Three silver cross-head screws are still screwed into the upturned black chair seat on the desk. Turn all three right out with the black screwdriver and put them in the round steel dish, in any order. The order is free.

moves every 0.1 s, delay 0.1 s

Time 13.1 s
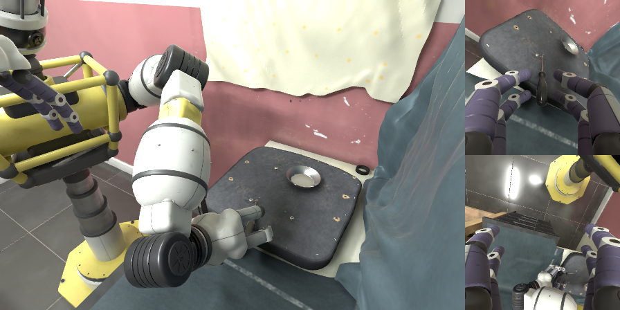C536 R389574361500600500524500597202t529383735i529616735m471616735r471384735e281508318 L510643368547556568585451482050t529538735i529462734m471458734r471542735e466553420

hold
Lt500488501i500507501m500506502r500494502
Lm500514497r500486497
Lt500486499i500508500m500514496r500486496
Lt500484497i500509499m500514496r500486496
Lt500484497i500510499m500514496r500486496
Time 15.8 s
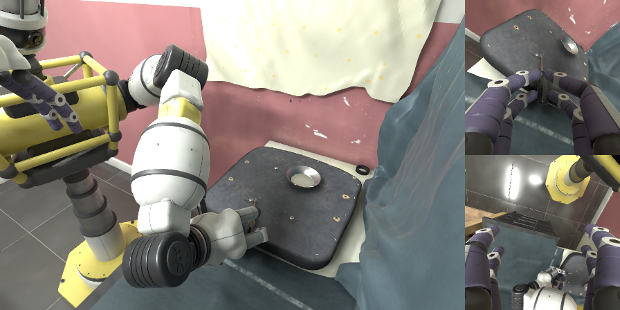C536 R389574361500600500524500597202t529383735i529616735m471616735r471384735e281508318 L509642367547556568585451482009t529518734i529484734m471477736r471525737e466553420

L502502502m500510498r500487497
Lm500511497r500486496
Lm500512496r500485495
Lr500484494
Lm500513495r500483493
Lm500514495r500482493
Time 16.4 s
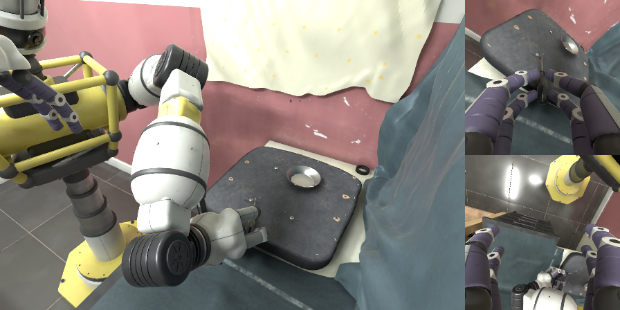C536 R389574361500600500524500597202t529383735i529616735m471616735r471384735e281508318 L509642367546557568585451482011t529519735i529482735m471477737r471525738e466553420

Lm500515494r500481492
Lm500516494r500480492
L502502502501500499500m500517494r500479492
Lm500518493r500479491
L502501502m500519493r500478491
L502499502m500520492r500477490
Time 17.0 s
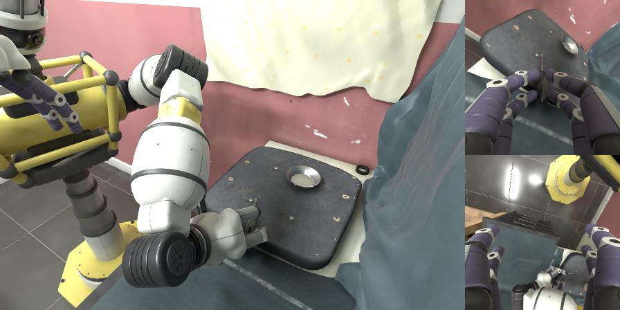C536 R389574361500600500524500597202t529383735i529616735m471616735r471384735e281508318 L509642367547556568585451482011t529519735i529482735m471476736r471523736e466553420

L502495502m500521492r500477490
L502489502500500500500m500522492r500476490
L504483503498502501500m500524491r500476490
L508478505496504503500m500525491r500475489
L515475508493506505500m500526490r500474489
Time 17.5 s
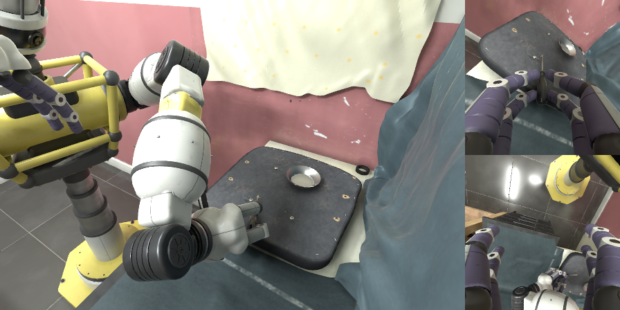C536 R390574361500600500524500597202t529383735i529616735m471616735r471384735e281508318 L511637368548558566585451481011t529519735i529482735m471476736r471522736e467547425

L521476511490508508500m500527490
L526476514488510510500m500528489r500473488e528463554
L530477515487511512500
L531478515487512514500m500530488r500472488
L533479515487513515500m500531487r500471487
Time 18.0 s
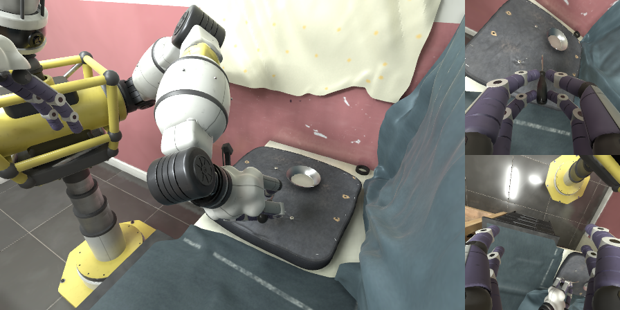C536 R389574361500600500524500597202t529383735i529616735m471616735r471384735e281509318 L522626373548574548588459475011t529519735i529482735m471476736r471522736e478532447

L533480515488512515500
L532480514488512515500m500532487r500470487
L534480513489512515500m500533486r500469486
L534481513490512515500m500534485
L532484511490513516500m500535485r500468486
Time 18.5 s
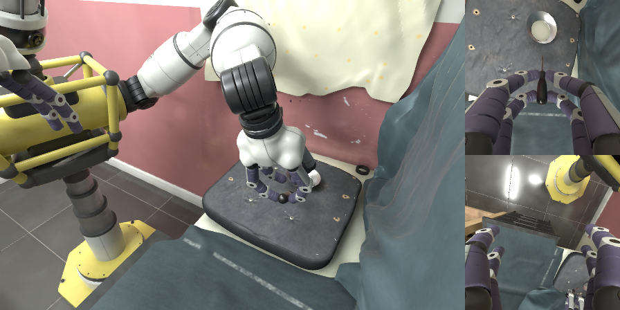C536 R390574361500600500524500597202t529383735i529616735m471616735r471384735e281509318 L539616379532593519589478460011t529519735i529482735m471476736r471522736e497530480

L529487510490513516500m500536484r500467485e521518534
L524489508489513515500m500537484
L518491505488513515500m500538483r500466484
L514495503487513516500
L510499501487513516500m500539482r500465484
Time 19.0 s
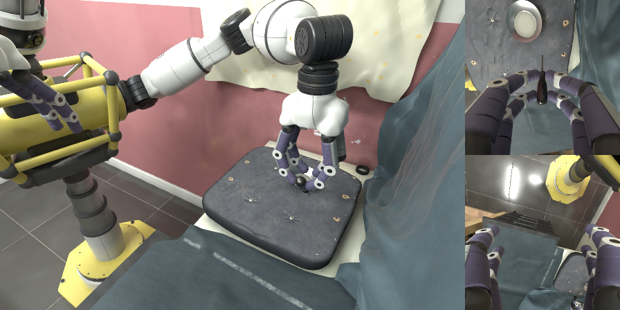C536 R389574361500600500524500597202t529383735i529616735m471616735r471384735e281508318 L552608383500600493579495438011t529519735i529482735m471476736r471522736e511544499

L507501500487513517500m500540481r500464483
L506501499488513518500m500541481
L506503499489512517500r500463483
L504506498492510514500m500542480r500462482
L502507498495508511500m500543479
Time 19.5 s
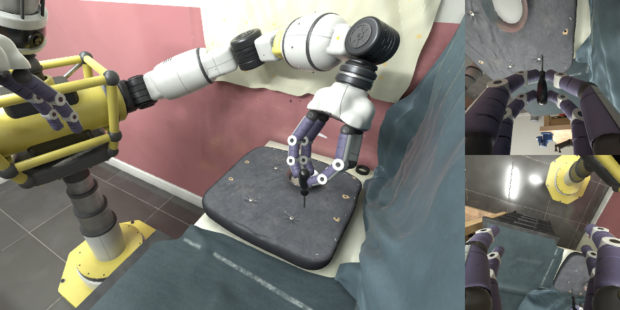C536 R390574361500600500524500597202t529383735i529616735m471616735r471384735e281508318 L554608382468592476563501422011t529519735i529482735m471477736r471522736e517557498

L501507498497505508500m500544479r500461481
L500507498499503504500m500545478
L500505499r500460481
L499502500m500546477r500459480
hold
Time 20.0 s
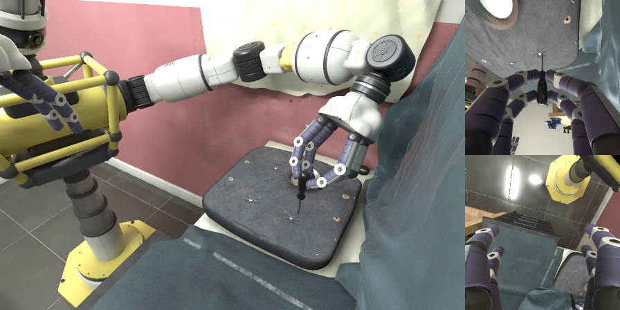C536 R389574361500600500524500597202t529383735i529616735m471616735r471384735e281508318 L554611381454585474555504417011t529519735i529482735m471477736r471523736e518564491

Lm500547476r500458479
L500500500m500548476r500457479
Lm500548475r500457478
L499501501499500501500m500549475r500456478
L496503503m500549474
L494504504499499502500r500455477
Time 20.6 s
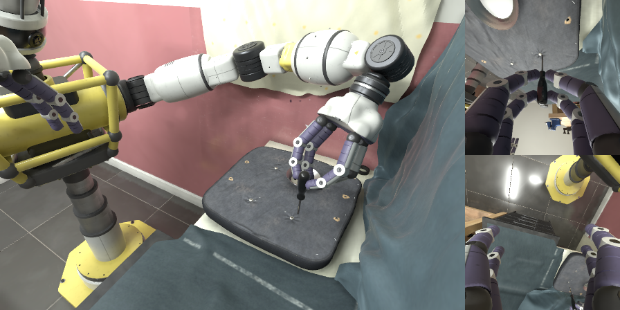C536 R389574361500600500524500597202t529383735i529616735m471616735r471384735e281509318 L554612382454585474555504417011t529519735i529482735m471477736r471523736e519565493

L493504504498498502500r500454477
L495505504r500454476e503501516
L498505502r500453476e501500508
Lm500549473r500453475
Lr500452475
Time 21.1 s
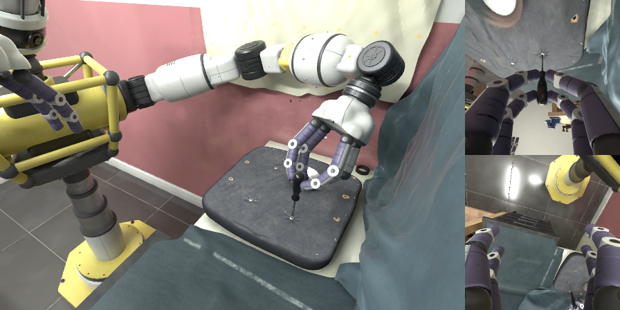C536 R390574361500600500524500597202t529383735i529616735m471616735r471384735e281509318 L551614383453584472557504418011t529519735i529482735m471477736r471522735e520565499

hold
L500500500
Lr500452474
L500501500
L500502500
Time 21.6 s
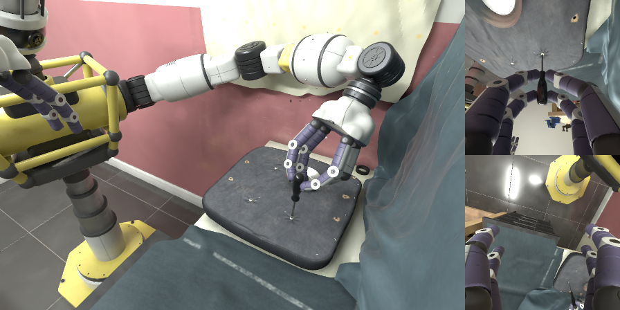C536 R390574361500600500524500597202t529383735i529616735m471616735r471384735e281508318 L551614383453584472557504418011t529519735i529482735m471477736r471522735e520565499

L500503500r500451474
L500503500
L500502500
hold
L500500500
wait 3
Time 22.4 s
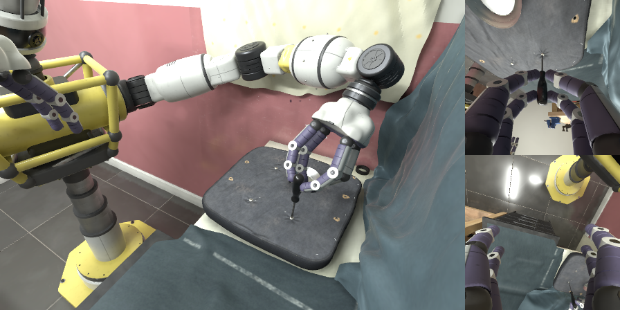C536 R389574361500600500524500597202t529383735i529616735m471616735r471384735e281508318 L551615383453584471557504418011t529519735i529482735m471477736r471522735e520566499

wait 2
L500500501500499499500
L500500501501499497500
L500498501503500494500
L500497500506500491500
L500496501508500488500
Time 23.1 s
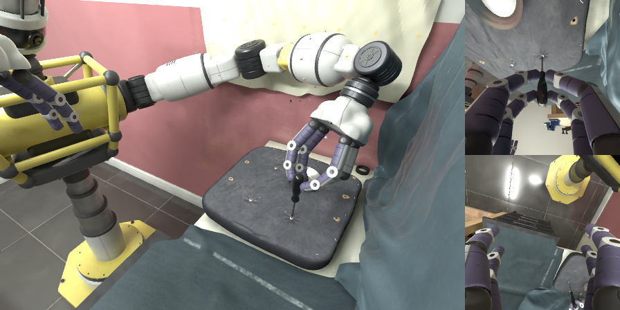C536 R390574361500600500524500597202t529383735i529616735m471616735r471384735e281508318 L551615383458587473557503418011t529519735i529482735m471477736r471522735e519563500

L499494501509501486500
L499493501509501485500
L498494500509500485500
L498494501509500486500
L498495501510500486500
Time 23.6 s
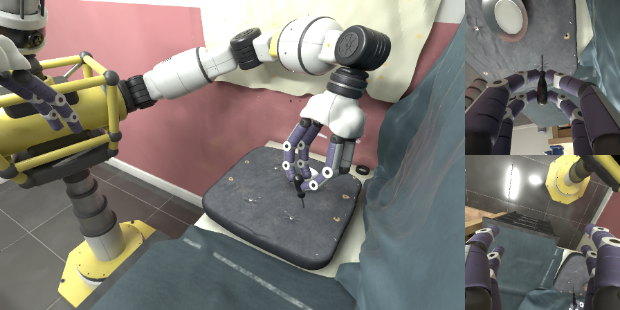C536 R390574361500600500524500597202t529383735i529616735m471616735r471384735e281508318 L552613384480597487558501418011t529519735i529482735m471477736r471522735e515554498

L498495499510501486500
L498495499509501486500e486478489
L497495500507500488500
L498496501506500490500
L499498500505500493500
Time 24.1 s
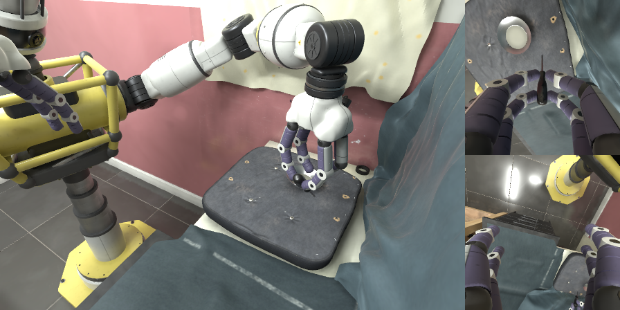C536 R389574361500600500524500597202t529383735i529616735m471616735r471384735e281509318 L552610386507600504558499418011t529519735i529482735m471477736r471522735e508542492

L499499499503500496500
L500500500499500501500
L501501502496500505500
L502502502497500505500
hold
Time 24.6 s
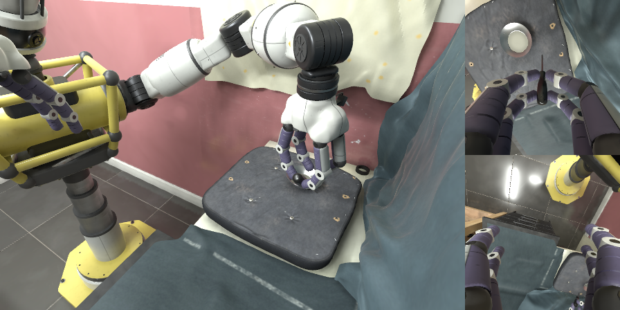C536 R389574361500600500524500597202t529383735i529616735m471616735r471384735e281509318 L552610386509599505558499418011t529519735i529482735m471477736r471522735e508542492

hold
hold
hold
hold
L500504500
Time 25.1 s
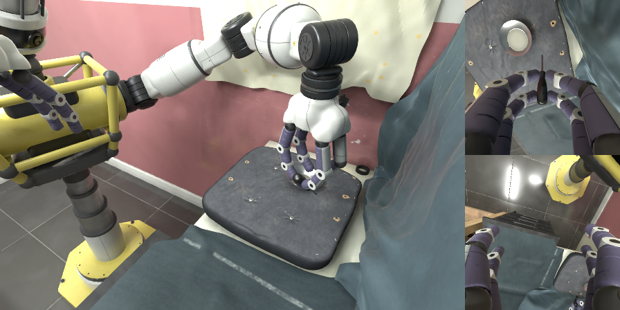C536 R390574361500600500524500597202t529383735i529616735m471616735r471384735e281509318 L553611386507600504558500418011t529519735i529482735m471477736r471522735e509542493

L500508500
L500509500
L500507500
L500505500
L500504500
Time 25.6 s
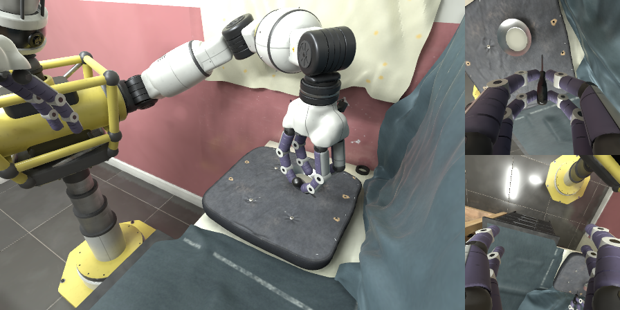C536 R389574361500600500524500597202t529383735i529616735m471616735r471384735e281509318 L552614386507600504558499418011t529519735i529482735m471477736r471522735e510544493

L500503500500498500500
L499501501500496500500
L498500501500493500500
L498500502500490500500
L498500502500486500500
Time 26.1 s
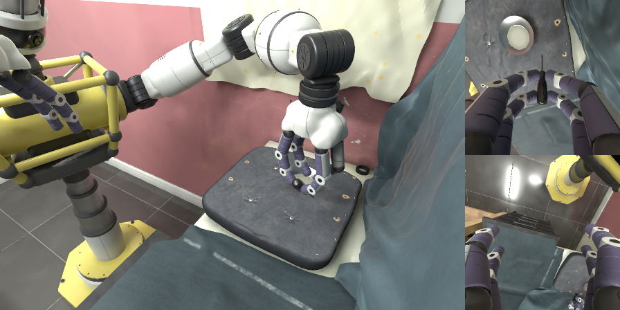C536 R390574361500600500524500597202t529383735i529616735m471616735r471384735e281509318 L552615386507600505566499425011t529519735i529482735m471477736r471522735e510544494

L498500503500483501500
L497499503500481501500
L496499503500480500500e497494498
L495499502500480500500e496493499
L495499502500479500500e496494499
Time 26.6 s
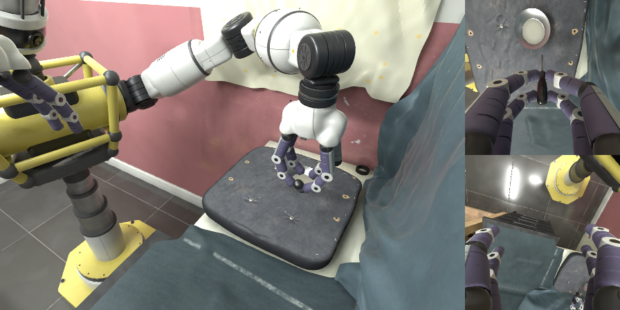C536 R390574361500600500524500597202t529383735i529616735m471616735r471384735e281509318 L550615388505600507586499450011t529519735i529482735m471477736r471522735e509542493

L496500502500479500500
L496501502500479501500
L495500501500480501500
L496499501500480500500
L496499500500481500500
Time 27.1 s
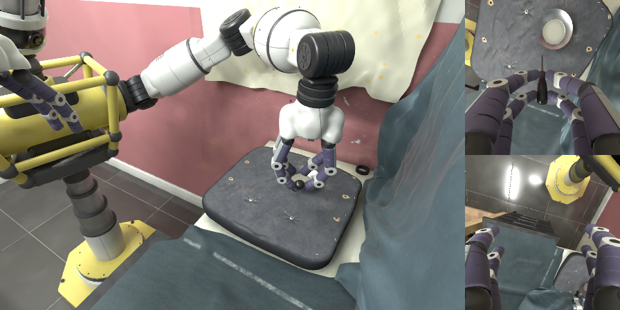C536 R390574361500600500524500597202t529383735i529616735m471616735r471384735e281509318 L548615389501600508599500488011t529519735i529482735m471477736r471522735e508540493

L496499500500483501500
L496500500501486501500
L497500500501489500500
L498500499500492500500
L499499500500495500500
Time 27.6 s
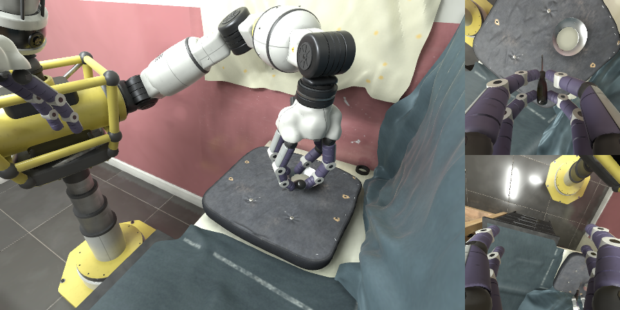C536 R389574361500600500524500597202t529383735i529616735m471616735r471384735e281509318 L546615389499600508599500517011t529519735i529482735m471477736r471522735e507539492

L499500500
hold
hold
hold
L501499500499504500500e499497503
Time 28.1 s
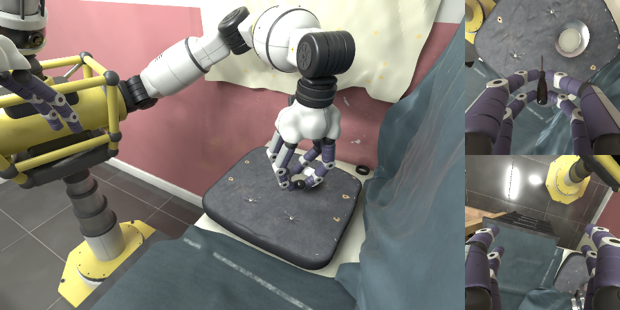C536 R390574361500600500524500597202t529383735i529616735m471616735r471384735e281509318 L545615389499600508598500519011t529519735i529482735m471477736r471522735e506539492

L502498500498509500500
L504497501497516500500
L507497500495523500500
L509496499494530501500
L510494498493534502500
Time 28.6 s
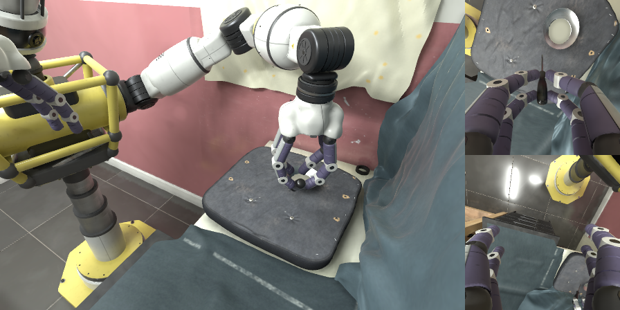C536 R390574361500600500524500597202t529383735i529616735m471616735r471384735e281509318 L548614388500600503599500490011t529519735i529482735m471477736r471522735e508540496

L509494496493536503500
L510495495493534504500e507512503
L509497494492530506500
L508497495490524509500
L507501496489517512500
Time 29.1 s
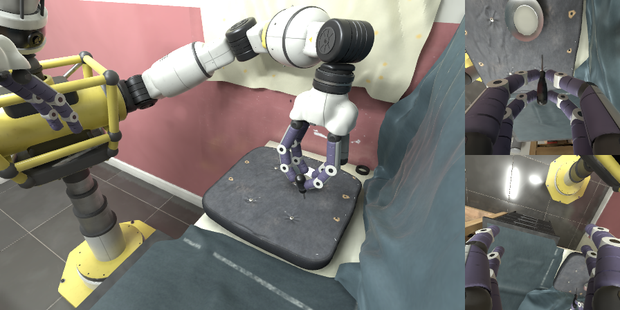C536 R389574361500600500524500597202t529383735i529616735m471616735r471384735e281508318 L552611385490599491574502433011t529519735i529482735m471477736r471522735e512547498

L507502496488512514500
L505502495487509515500
L504503496488507516500
L504504497491505514500
L503505497494503511500
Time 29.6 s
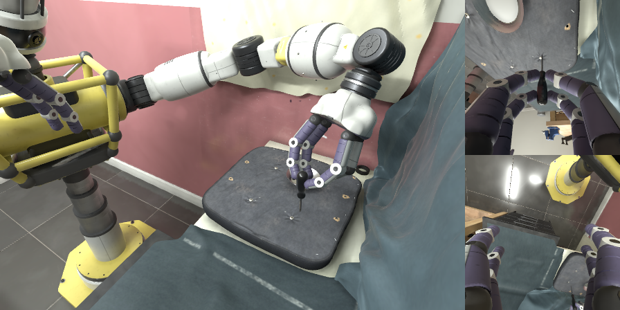C536 R389574361500600500524500597202t529383735i529616735m471616735r471384735e281508318 L553611382460589475557503418011t529519735i529482735m471477736r471522735e518560496

L500503497496502507500
L500502499498501503500
L500501499
hold
hold
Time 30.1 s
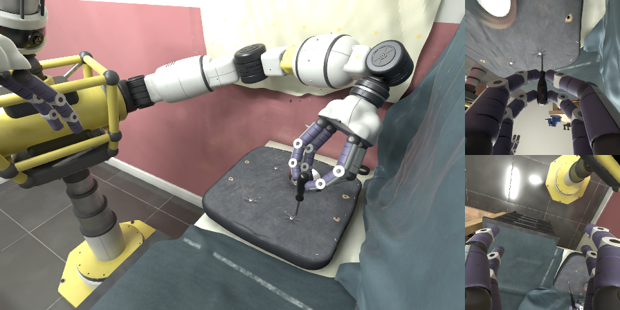C536 R390574361500600500524500597202t529383735i529616735m471616735r471384735e281508318 L554613381452583472555504416011t529519735i529482735m471477736r471522735e519566493

hold
L497500502
L494500504499499500500
L494501504
L495502504499499500500
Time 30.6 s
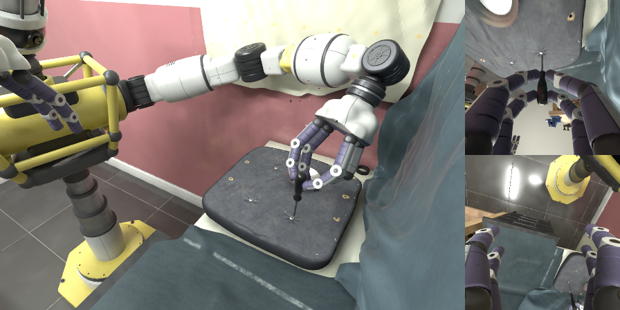C536 R389574361500600500524500597202t529383735i529616735m471616735r471384735e281509318 L552613382453583471556503417011t529519735i529482735m471477736r471522735e520566497

L497503502499499500500
L499503502
hold
L500501499
hold
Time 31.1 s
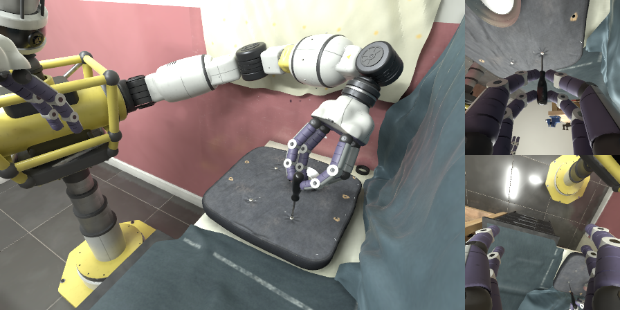C536 R390574361500600500524500597202t529383735i529616735m471616735r471384735e281508318 L551614383453583470556502417011t529519735i529482735m471477736r471522735e521567500

L500500500
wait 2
L500501500
L500503500
L500503500
L500503500
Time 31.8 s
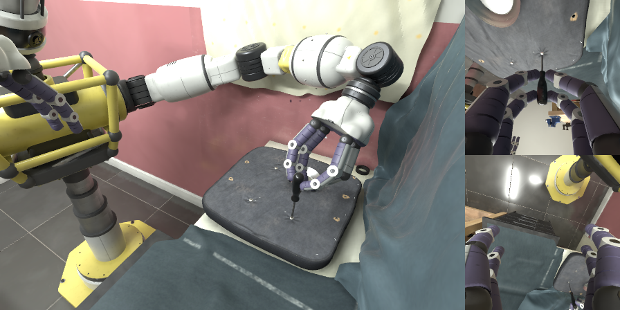C536 R389574361500600500524500597202t529383735i529616735m471616735r471384735e281508318 L551615383453583470556502417011t529519735i529482735m471477736r471522735e521567500

L500502500
hold
L500501500
L500502500
hold
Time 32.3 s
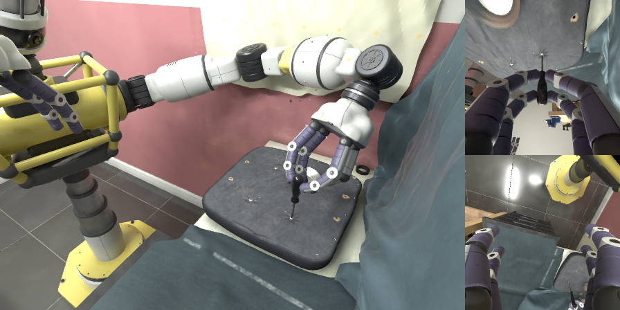C536 R389574361500600500524500597202t529383735i529616735m471616735r471384735e281508318 L551616383453583470556502417011t529519735i529482735m471477736r471522735e521568501

L500501500
L500502500
L500503500
L500500500
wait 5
L500500500501500498500
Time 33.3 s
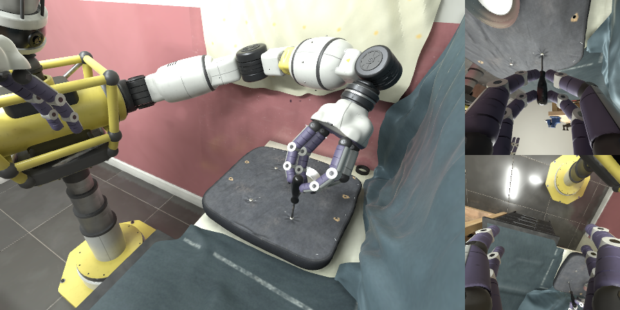C536 R389574361500600500524500597202t529383735i529616735m471616735r471384735e281508318 L551616383453583470556502417011t529519735i529482735m471477735r471522735e521568501

L500500501502499496500
L500499501504499493500
L500498501506500491500
L500497500508500488500
L500496501509500486500
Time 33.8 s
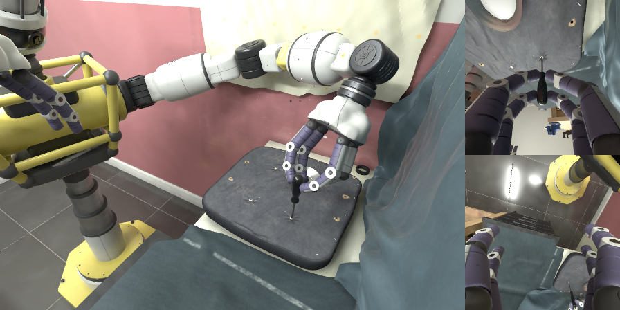C536 R389574361500600500524500597202t529383735i529616735m471616735r471384735e281508318 L551615383461588474557501418011t529519735i529482735m471477735r471522735e520564501

L499495501510501485500
L499495501510501485500
L499495500510500484500
L498495500509500484500
L498496500509500485500e488477490
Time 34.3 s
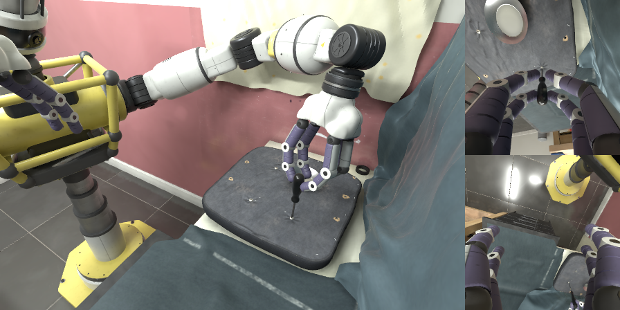C536 R389574361500600500524500597202t529383735i529616735m471616735r471384735e281509318 L552613384485598490557500418011t529519735i529482735m471477735r471523735e515553498

L498496500509500485500
L498496500508500487500m500549474
L498498500507501490500
L500499500505500493500
L500499500503500496500
